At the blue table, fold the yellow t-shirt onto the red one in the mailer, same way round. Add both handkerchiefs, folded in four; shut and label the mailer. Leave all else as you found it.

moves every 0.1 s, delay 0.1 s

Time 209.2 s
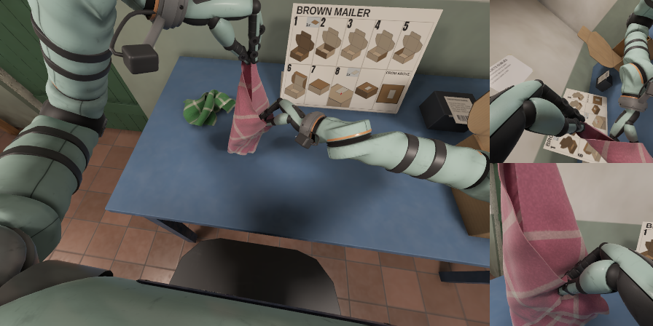C561 R509600333425565511487469594000t512534606i517543606m502542607e612576275 L502550322532592522412538470000t512466605i518460605m503460607e421574313 E509554

R499494508505493492500 L498500493500504503500e501499501
R500494508505493492500 L498500493500504504500e499498501
R500493508505492491500 L498501493501503504500
R499493507505492491500 L498502493501503503500
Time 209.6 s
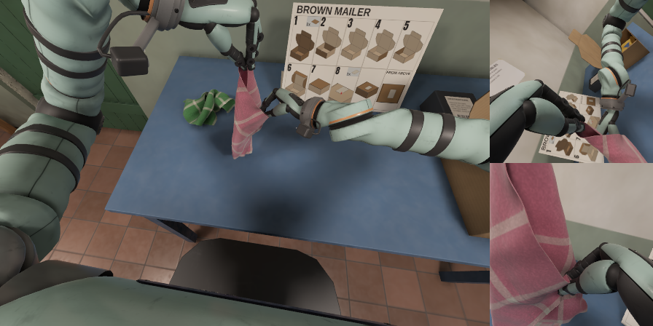C561 R509598337432573508472464589000t512534606i517543606m502542607e611564281 L501551319529594521409533475000t512466605i518460605m503459607e421573313 E509554

R499494507504492492500 L497501493500504503500
R499494507504492492500 L497501493500504503500
R499493507505492491500 L498502493501504503500
R499493507505492491500 L498502493501504503500
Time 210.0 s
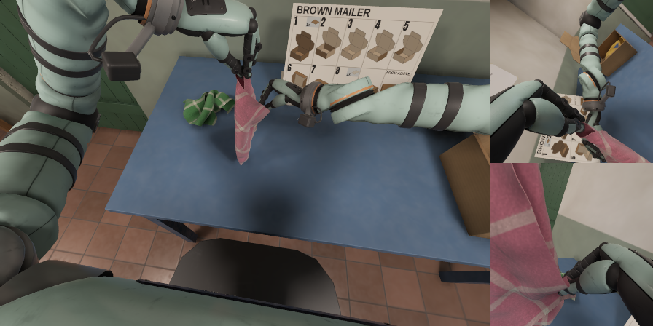C561 R509596340441581505456463582000t512534606i517543606m502542607e608550286 L500552316525595520406529481000t512466605i518460605m503459607e420572313 E509554

R499493507505493492500 L498502494500503503500
R499495504503496495500 L498501496
hold
hold
